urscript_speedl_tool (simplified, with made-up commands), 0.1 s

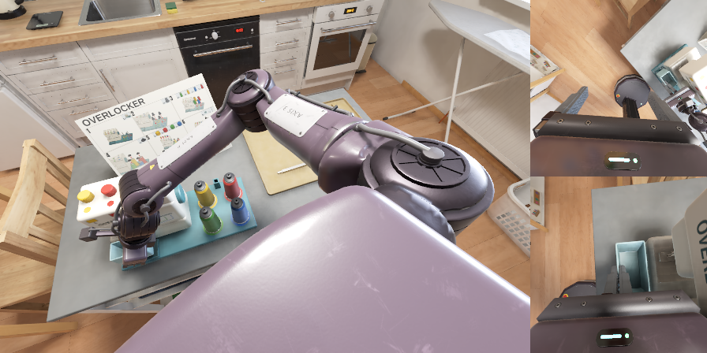R -367 614 134, -48 86 -16, -33 -1 94, 2. L -560 316 -42, 3 100 -3, 48 1 88, 110. Base. Head -44 57. Camera 713, 0 84 54, 100 0 0

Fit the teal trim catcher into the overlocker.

right: speedl(in_tool([-0.022, -0.002, 0.021, -0.12, 0.13, -0.07]), a=5)
right: rq_move(254)
left: speedl(in_tool([0.000, 0.000, 0.000, 0.00, 0.00, 0.00]), a=5)
left: rq_move(0)
set_base([0.000, 0.000, 0.00])
set_head([0.00, 0.00])
